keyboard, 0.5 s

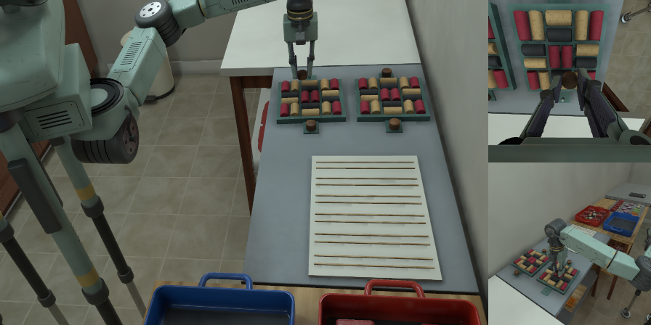R 78 703 1145, 0 100 -1, -100 0 9, 25. Base. Camera 795, -7 66 74, 99 11 0

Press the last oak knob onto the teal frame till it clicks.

> d22 f18 w74 x6
